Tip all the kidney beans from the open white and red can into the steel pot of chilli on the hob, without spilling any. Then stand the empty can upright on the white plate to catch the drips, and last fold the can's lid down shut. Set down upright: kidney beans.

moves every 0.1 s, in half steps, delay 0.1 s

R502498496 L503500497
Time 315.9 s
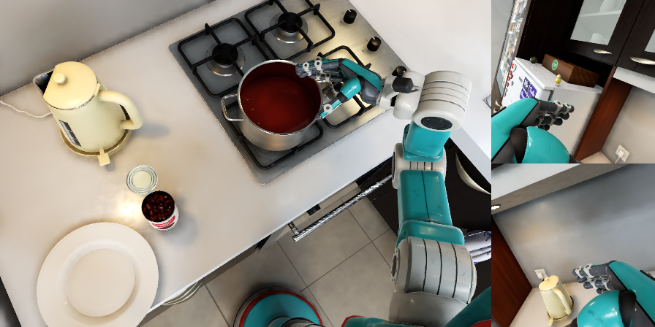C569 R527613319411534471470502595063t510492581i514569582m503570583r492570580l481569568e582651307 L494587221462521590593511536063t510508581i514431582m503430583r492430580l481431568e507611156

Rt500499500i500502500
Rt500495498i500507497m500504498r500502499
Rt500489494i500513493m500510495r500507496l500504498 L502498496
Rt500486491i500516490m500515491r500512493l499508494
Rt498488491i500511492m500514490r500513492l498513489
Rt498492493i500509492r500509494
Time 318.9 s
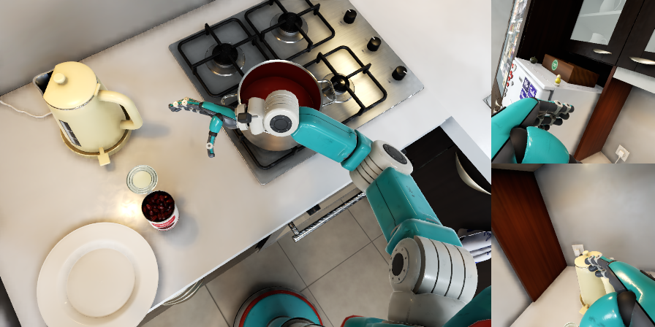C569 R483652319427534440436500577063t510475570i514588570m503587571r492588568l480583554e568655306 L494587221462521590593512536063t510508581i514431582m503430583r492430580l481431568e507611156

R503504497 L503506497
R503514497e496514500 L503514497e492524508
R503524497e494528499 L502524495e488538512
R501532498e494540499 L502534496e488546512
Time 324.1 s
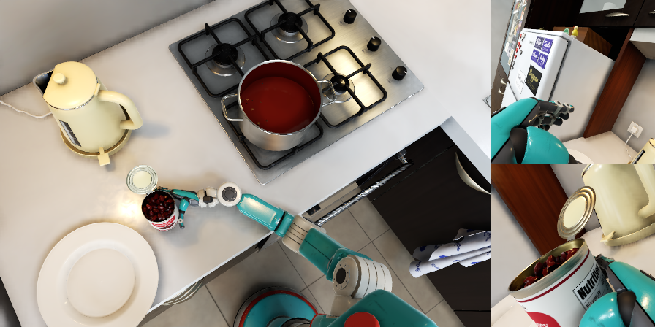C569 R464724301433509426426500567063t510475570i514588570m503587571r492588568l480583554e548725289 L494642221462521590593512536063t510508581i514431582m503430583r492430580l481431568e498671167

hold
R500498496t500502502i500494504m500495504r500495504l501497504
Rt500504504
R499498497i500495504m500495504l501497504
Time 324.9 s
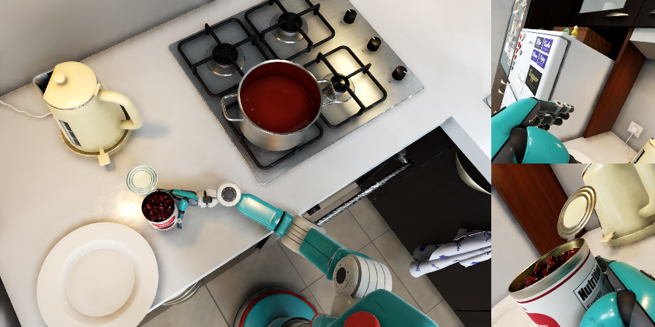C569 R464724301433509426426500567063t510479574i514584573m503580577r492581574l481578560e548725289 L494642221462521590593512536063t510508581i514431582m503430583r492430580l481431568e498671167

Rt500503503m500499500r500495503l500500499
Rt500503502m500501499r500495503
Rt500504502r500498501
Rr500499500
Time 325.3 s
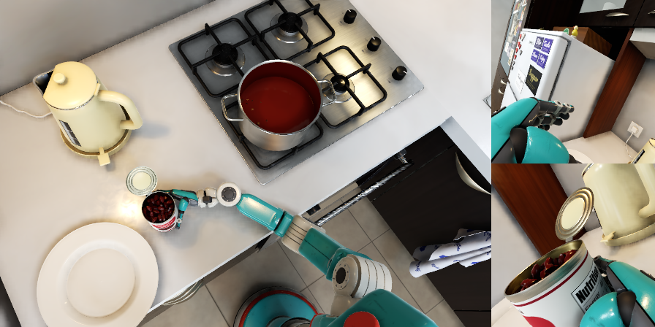C569 R464724301433509426426500567063t510483577i514585573m503578578r492576577l481577562e548725289 L494642221462521590593512536063t510508581i514431582m503430583r492430580l481431568e498671167

Rt500503502
Rt500502501
Rt500502501
Rr500500501
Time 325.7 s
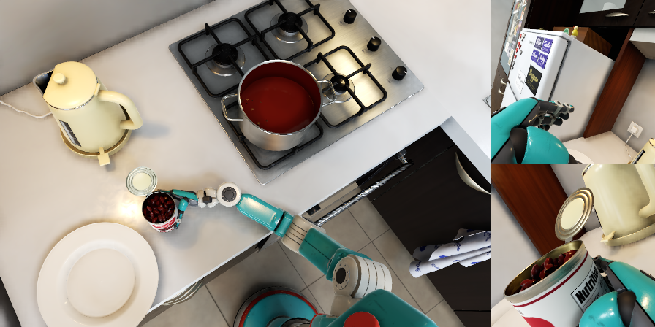C569 R464724301433509426426500567063t510486578i514585573m503579577r492576577l482577562e548725289 L494642221462521590593512536063t510508581i514431582m503430583r492430580l481431568e498671167

Rt500502501r501500500
Rr500499500
Rr500499500
hold
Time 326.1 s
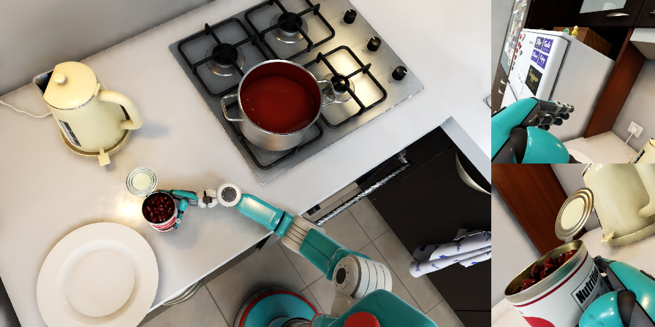C569 R464724301433509426426500567063t510488579i514585573m503579577r492577577l482577561e548725289 L494642221462521590593512536063t510508581i514431582m503430583r492430580l481431568e498671167

hold
Rt500499499i500497501l500499500
Rt500500499i500496502m500499500
hold
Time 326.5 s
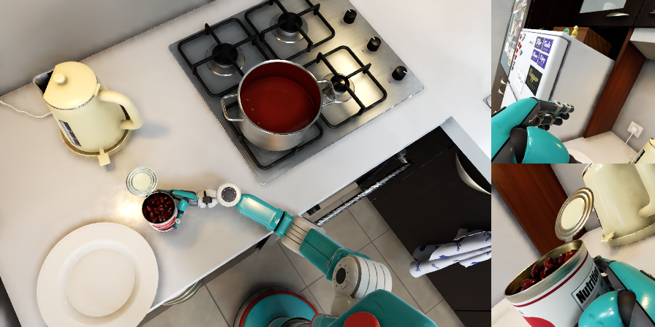C569 R464724301433509426426500567063t510489579i514584573m503579577r492577577l482577561e548725289 L494642221462521590593512536063t510508581i514431582m503430583r492430580l481431568e498671167

Rl500497502
hold
hold
Rt500503501i500498501m500499500r500499500
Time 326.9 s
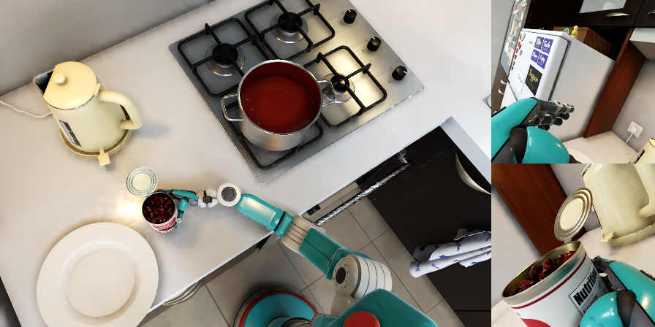C569 R464724301433509426426500567063t510489578i514581575m503578577r492576577l482574564e548725289 L494642221462521590593512536063t510508581i514431582m503430583r492430580l481431568e498671167

Rt500504502m500498501
Rt500504502i500498502
Rt500503501i500498501
Rt500503501i500498501m500499501l499500500
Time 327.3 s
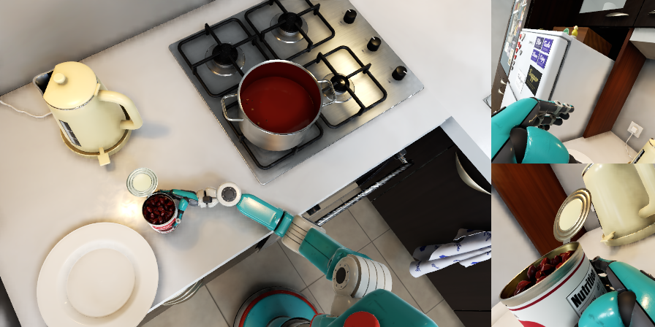C569 R464724301433509426426500567063t510492580i514579576m503577578r492575577l482573565e548725289 L494642221462521590593512536063t510508581i514431582m503430583r492430580l481431568e498671167

Ri500498501m500499501l499499500
hold
Rt500503501i500498501m500498501l500499501
hold
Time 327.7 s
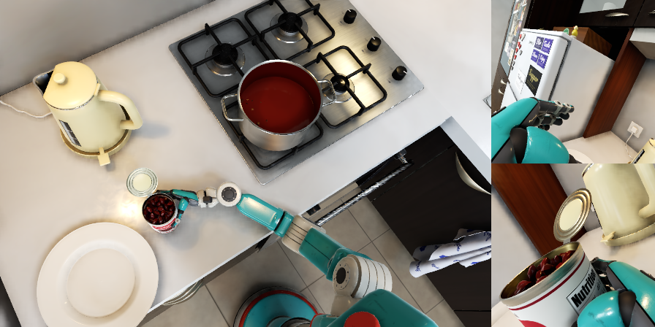C569 R464724301433509426426500567063t510493580i514577577m503575579r492575577l482572565e548725289 L494642221462521590593512536063t510508581i514431582m503430583r492430580l481431568e498671167

Rt500505501i500498501m500498501l500498501
Rt500506501i500498501m500498501
Rt500508502i500497502m500497501
R502498496t500509502i500496502m500496501l499500500
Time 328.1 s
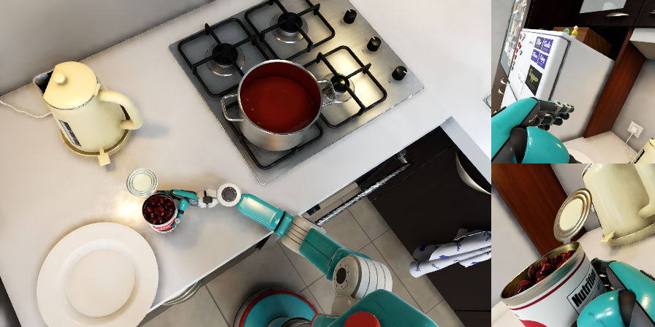C569 R464724301433509426426500567063t510494581i513575578m503574580r492575577l482571566e548725289 L494642221462521590593512536063t510508581i514431582m503430583r492430580l481431568e498671167

R500498496t501511502i500496502
Rt501513502i500494502m500495501
Rt501514501r500499501
Rt500516502i500493503m500494502l500499501
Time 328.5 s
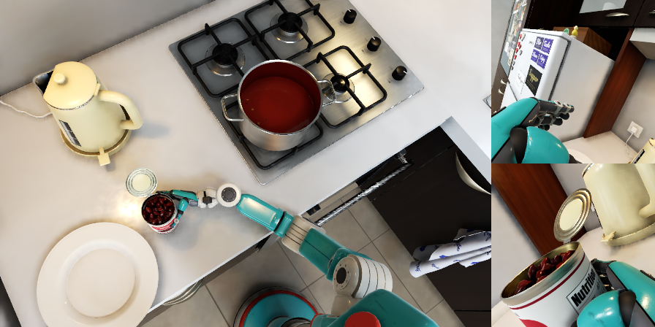C569 R463724301433509426426500567063t510495581i514575578m503574580r492575577l481572565e547725289 L494642221462521590593512536063t510508581i514431582m503430583r492430580l481431568e498671167

Rt500517502i500492503m500493502
Rt500519502i500491503r500498501l501498501
Rt501521501i500490503m500492501r500497501l501497502
Rt501523501i500490503r500497501
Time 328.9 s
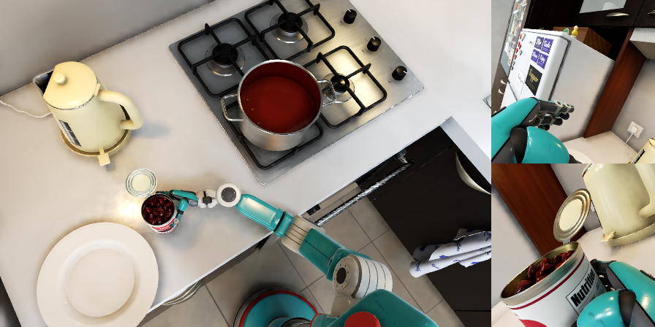C569 R463724301433509426426500567063t510495581i514574579m503574581r492575578l481572566e547725289 L494642221462521590593512536063t510508581i514431582m503430583r492430580l481431568e498671167

Rt501525500i500489503m500491501r500497501l500499501
Rt501526500l500497502
Rt501528499i499488503r500497501l500496502
Rt501530499i499487503m500490501
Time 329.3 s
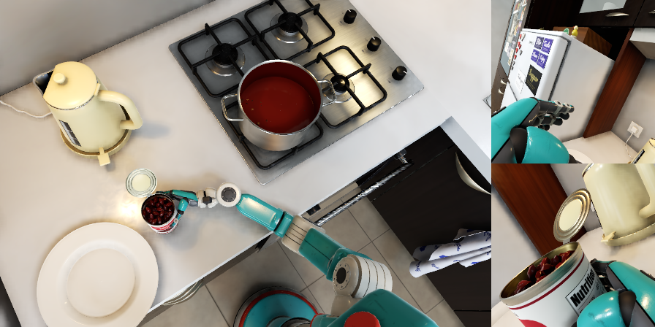C569 R463724301433509426426500567063t510495581i514574579m503573581r492574578l482571566e547725289 L494642221462521590593512536063t510508581i514431582m503430583r492430580l481431568e498671167

hold
Rt501532498i500486503m500489501r500496501l500499500
Rt501534498i500485504
Rt501535497i500484504m500488502r500495502
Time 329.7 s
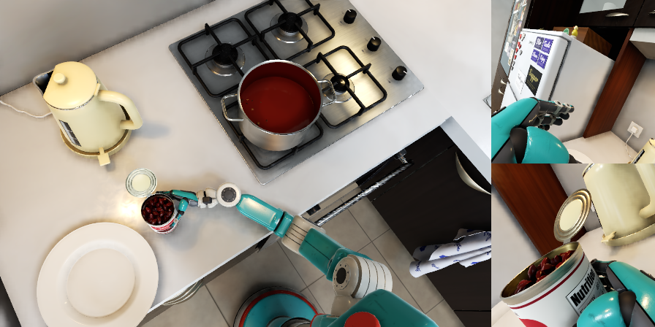C569 R463724301433509426426500567063t510496582i513574579m503574580r492574578l482570566e547725289 L494642221462521590593512536063t510508581i514431582m503430583r492430580l481431568e498671167

Rt501536496i500483504m500487502
hold
hold
R502494496t501536496r500493502
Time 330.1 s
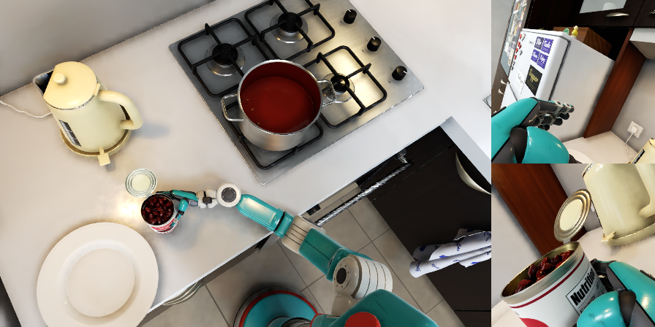C569 R463724301433509426426500567063t510496582i514574579m502574581r492574578l482571566e547725289 L494642221462521590593512536063t510508581i514431582m503430583r492430580l481431568e498671167

R502492496
R503488499
R504484500
R505486498
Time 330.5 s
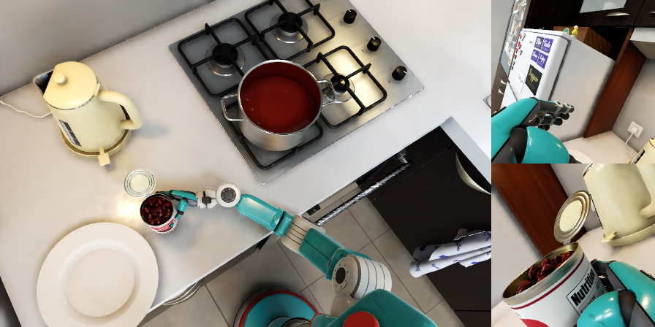C569 R463724301433509426426500567063t509496582i513574579m502574581r491574578l481571565e548725289 L494642221462521590593511536063t510508581i514431582m503430583r492430580l481431568e498671167

R503492497
R502494496
hold
hold
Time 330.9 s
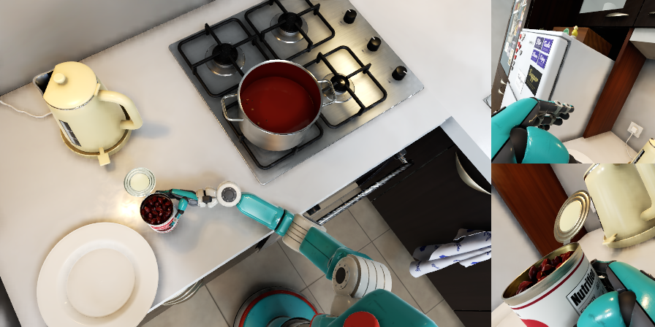C569 R463722301433509426426500567063t509496582i513574579m502574581r491574578l481571565e548725290 L494642221462521590593512536063t510508581i514431582m503430583r492430580l481431568e498671167

R503484499
R505472498
R505460498
R506448501
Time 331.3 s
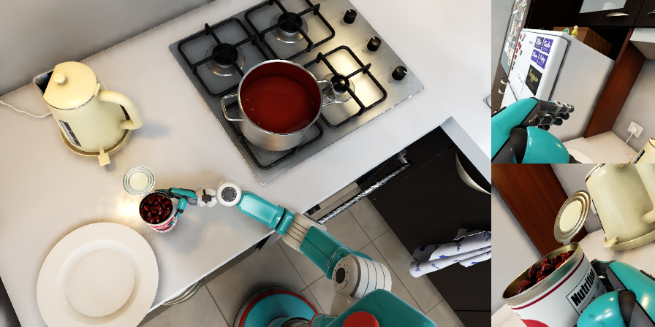C569 R463720301433509426426500567063t509496582i513574579m502574581r491574578l481571565e548724291 L494642221462521590593512536063t510508581i514431582m503430583r492430580l481431568e498671167

R507434503502502501500t503536496r502493502l501498502
R513424506502506501500
R521420511500518500500
R529418515500530500500m501487501r501493502l500495503
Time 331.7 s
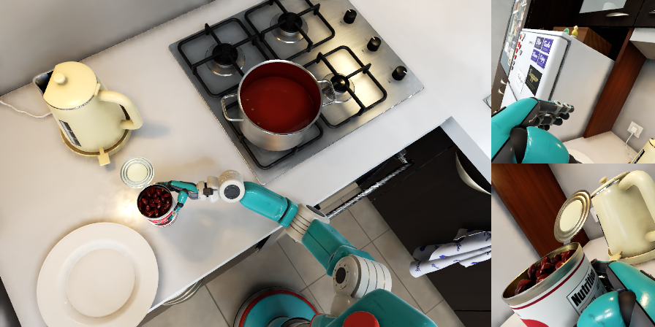C569 R465705302430509429429500570063t509496582i513574579m502574581r492574578l481572566e551720297 L494642221462521590593512536063t510508581i514431582m503430583r492430580l481431568e498671167

R537422521499536502500
R544428530498538504500
R551440538499540502500
R556450542499540502500
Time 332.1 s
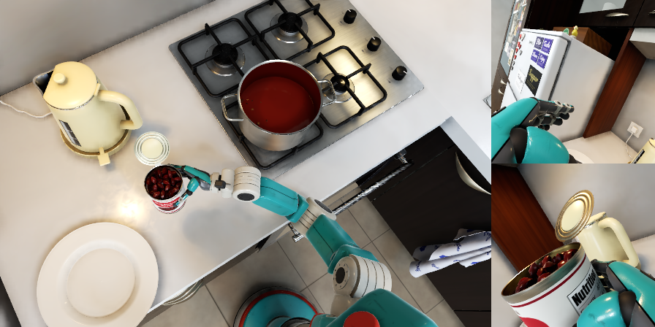C569 R471691308416509447446499584063t510496582i513574579m502574581r491574578l481570567e553720298 L494642221462521590593512536063t510508581i514431582m503430583r492430580l481431568e498671167

R561460546499538502500t501536496l501498501
R562466547500538500500
R563474550500538500500
R563480550500538500500
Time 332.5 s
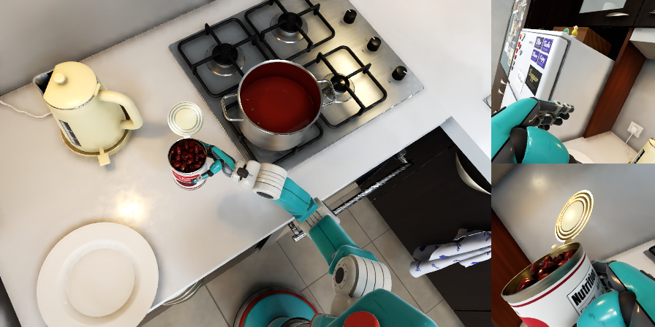C569 R483682318404508473473499596063t510496582i513574579m502574581r491574578l481570566e556720298 L494642221463521590593512536063t510508581i514431582m503430583r492430580l481431568e498671167

R563484550500538500500
R564488552499538502500
R564490552499538502500
R564494552500538500500t500536496r501493502
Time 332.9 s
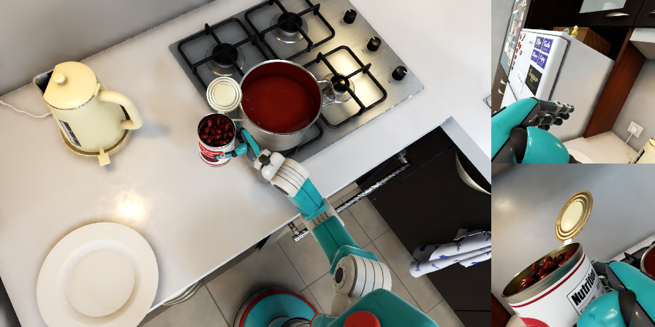C569 R497679331400507501501499600063t510496582i513574579m502574581r491574578l481571566e558721298 L494642221463521590593512536063t510508581i514431582m503430583r492430580l481431568e498671167

R563496551500538500500
R563498551500538500500
R564498552500538500500
R564500554500538500500
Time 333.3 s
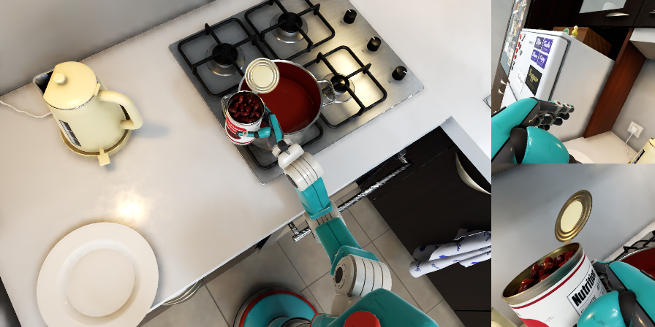C569 R510678343404506528528499596063t509496582i513574579m502574581r491574578l481571566e560722297 L494642221463521590593512536063t510508581i514431582m503430583r492430580l481431568e498671167

R562502553500538500500e505496504
R562502553500538500500
R564502554498538499500
R562504553498538499500
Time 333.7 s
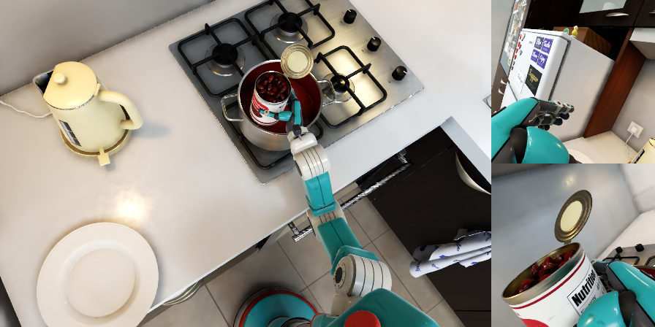C569 R524678355416506554554499584063t509496582i513574579m502574581r491574578l481571566e561721298 L494642221463521590593512536063t510508581i514431582m503430583r492430580l481431568e498671167

R553504547500534500500
R548504541500530500500
R539504535500524500500
R534504528498520499500e500490509
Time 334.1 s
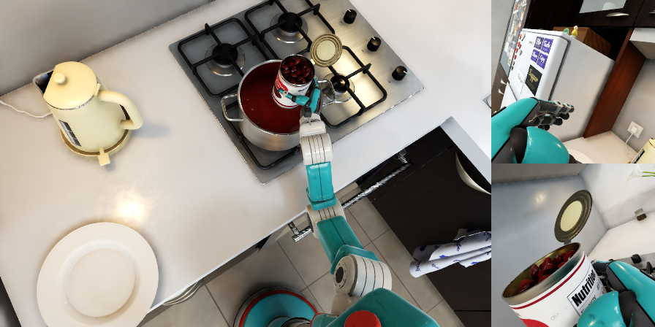C569 R536679366432505573574500568063t509496582i513574579m502574581r491574578l481571566e560720299 L494642221463521590593512536063t510508581i514431582m503430583r492430580l481431568e498671167

R526502520498516499500
R519500512500512500500
R508500506
hold
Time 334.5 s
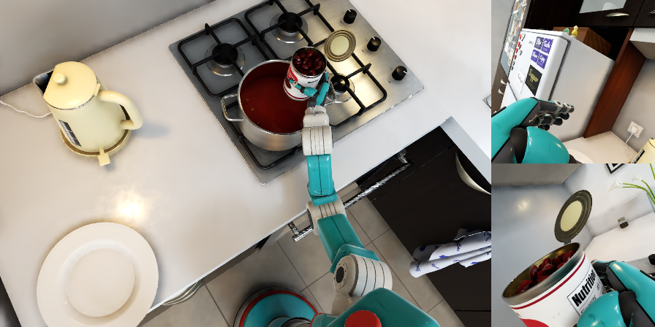C569 R542680372442506581581500558063t509496582i513574579m502574581r491574578l481571566e560719300 L494642221462521590593512536063t510508581i514431582m503430583r492430580l481431568e498671167

hold
hold
R505494498506500492500
R509492500510500482500
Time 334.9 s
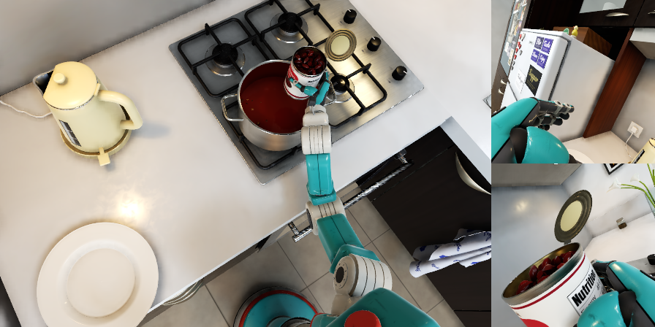C569 R542680372442506581582500558063t509496582i513574579m502574581r491574578l481571566e560719300 L494642221462521590593512536063t510508581i514431582m503430583r492430580l481431568e498671167

R512490503515502476500
R512490503517502472500
R512492503519500471500t503539496i500477505m501483503r501494502l500498501
R513494501520500469500t503541496
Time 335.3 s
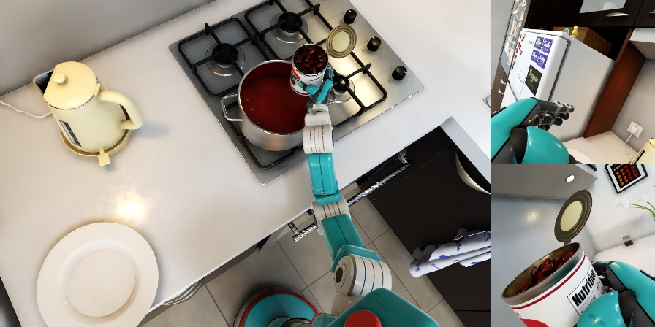C569 R544679373444507583581481556063t509496582i513574579m502574581r491574578l481571566e564719300 L494642221462521590593512536063t510508581i514431582m503430583r492430580l481431568e498671167

R513494501522500470500
R510496502522500470500
R508498501522500470500
R507496499524500471500
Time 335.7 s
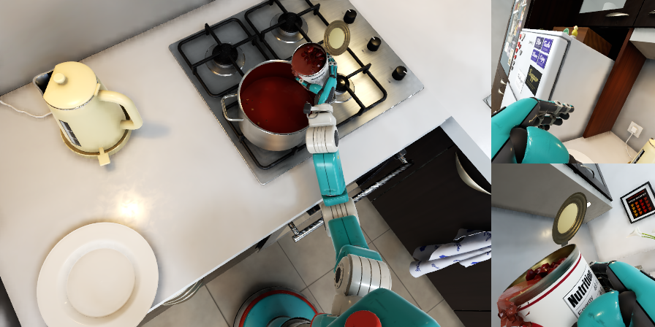C569 R546678374445507584573456552063t509494582i513573580m502572582r492573579l481570567e569719300 L494642221463521590593512536063t510508581i514431582m503430583r492430580l481431568e498671167

R507492499524500471500
R505488498524500471500e519494502
R504486500524500471500
R504484500522500470500
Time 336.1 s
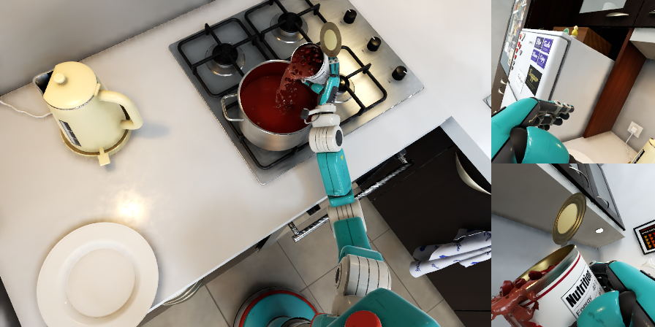C569 R547677375447504585561433542063t509494582i512572580m502572582r492573579l481569567e573719299 L494642221463521590593512536063t510508581i514431582m503430583r492430580l481431568e498671167

R507484499522500470500t503545496i501478504m501484501r500494501
R509484500524500471500
R507486499524500471500
R507490499524500471500
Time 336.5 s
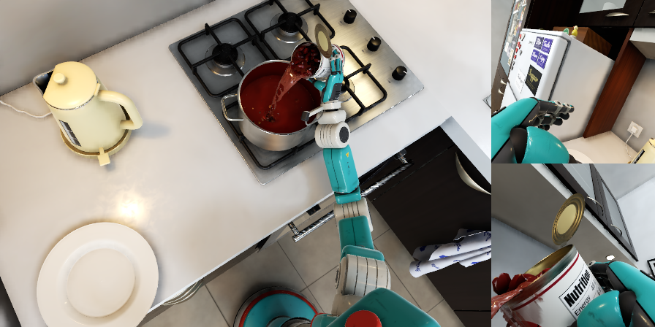C569 R547675376447502585544415529063t510493581i513572580m502572583r492572579l481569567e576718300 L494642221463521590593512536063t510508581i514431582m503430583r492430580l481431568e498671167

R505496498524500471500t502545496r500496501l500501500
R505500498522500470500
R503504497521500472500
R502506496520500474500l500498501
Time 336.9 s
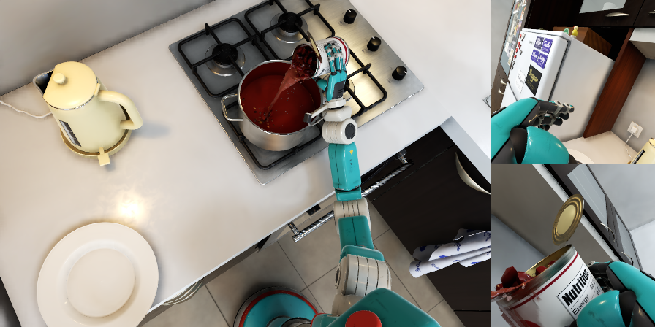C569 R548674376447499585524404514063t511493581i513572580m502571583r492571579l481570567e575718300 L494642221463521590593512536063t510508581i514431582m503430583r492430580l481431568e498671167

R502506496520500474500
R502502496519500476500
R502498495519500476500
R501494494519500478500
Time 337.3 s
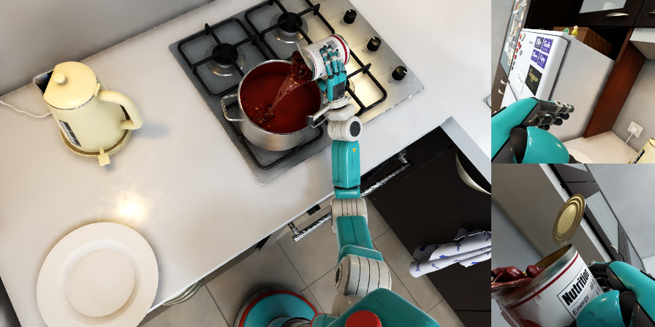C569 R548676376447497585505400500063t512493581i513572580m502571583r492571579l481568568e573718301 L494642221462521590593512536063t510508581i514431582m503430583r492430580l481431568e498671167

R499490493517500477500
R497488492517500477500
R495488491516500479500
R493486490518500479500
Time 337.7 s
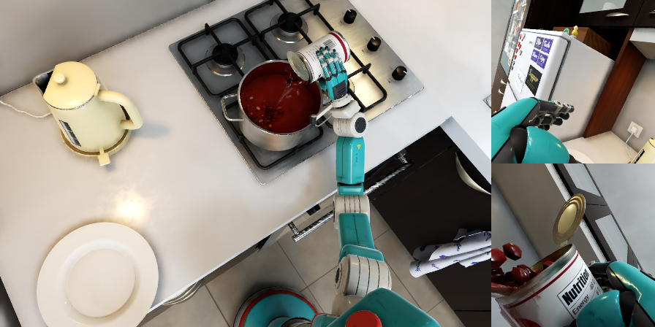C569 R547675375446495584488402487063t512493581i513572580m502571583r492571579l481568568e574716302 L494642221462521590593512536063t510508581i514431582m503430583r492430580l481431568e498671167

R493486490518500479500
R493488490517500477500
R493488490517500477500
R493490490518500479500
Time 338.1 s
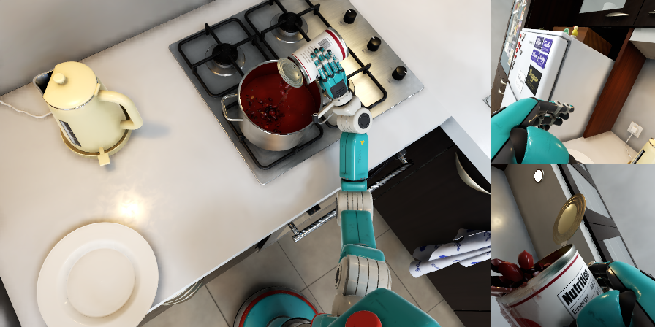C569 R545672374445494583470408473063t512493582i513572580m502571583r492571579l481568568e576712304 L494642221462521590593512536063t510508581i514431582m503430583r492430580l481431568e498671167

R493490490518500479500
R493492490517500477500
R493492490517500477500
R492494488519500478500
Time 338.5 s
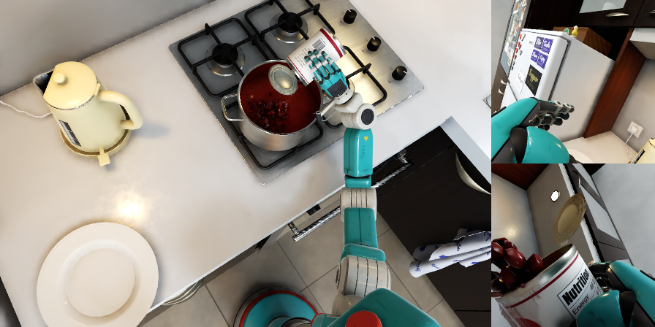C569 R544671373444492583458417464063t512493582i513572580m502571583r492571579l481568568e577710305 L494642221462521590593512536063t510508581i514431582m503430583r492430580l481431568e498671167

R492496488518500479500
R493496490515500480500
R495498491512500481500
R497498492511500485500
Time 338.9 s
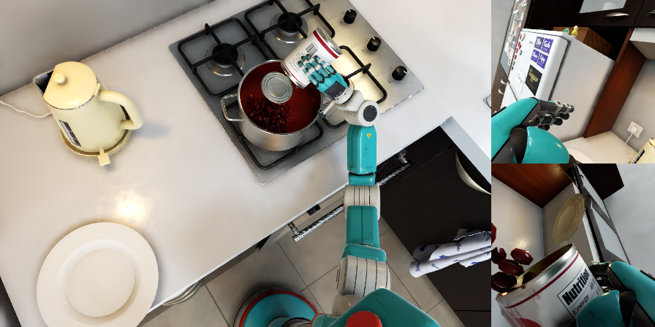C569 R542670371443491581446430454063t512493582i513572580m502571583r492571579l481568568e578708306 L494642221462521590593512536063t510508581i514431582m503430583r492430580l481431568e498671167

hold
hold
hold
hold
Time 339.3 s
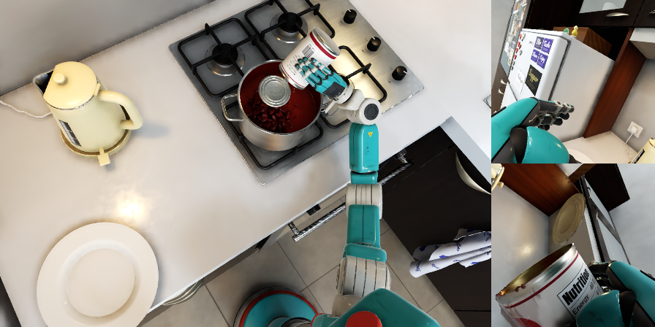C569 R541670370442491581441436451063t512493582i513572580m502571583r492571579l481568568e579707306 L494642221462521590593512536063t510508581i514431582m503430583r492430580l481431568e498671167

hold
hold
hold
hold
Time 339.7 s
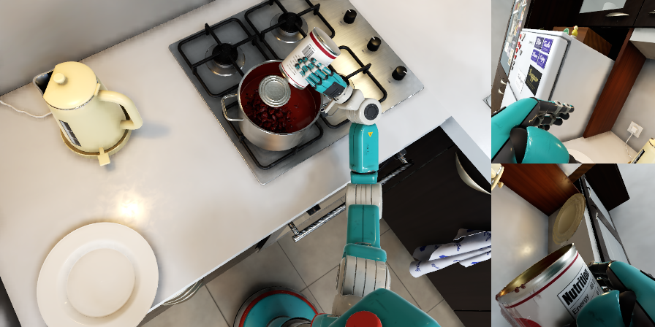C569 R541670370442491581441436451063t512493582i513572580m502571583r492571579l481568568e579707306 L494642221462521590593512536063t510508581i514431582m503430583r492430580l481431568e498671167

hold
hold
hold
hold
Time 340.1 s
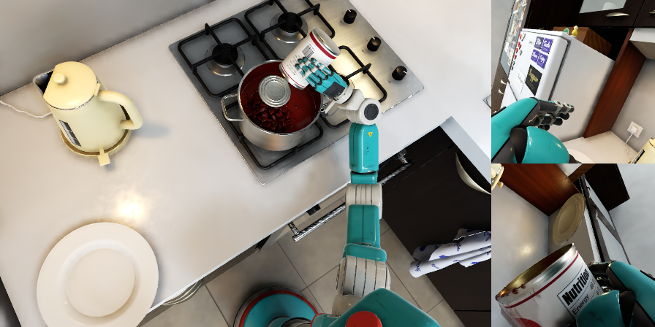C569 R541670370442491581441436451063t512493582i513572580m502571583r492571579l481568568e579707306 L494642221462521590593512536063t510508581i514431582m503430583r492430580l481431568e498671167

hold
hold
hold
hold
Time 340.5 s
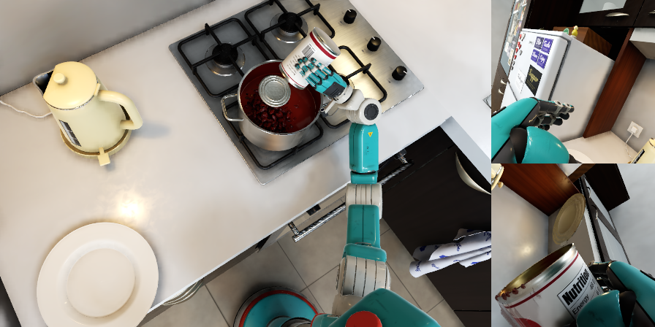C569 R541670370442491581441436451063t512493582i513572580m502571583r492571579l481568568e579707306 L494642221462521590593512536063t510508581i514431582m503430583r492430580l481431568e498671167

hold
hold
hold
hold
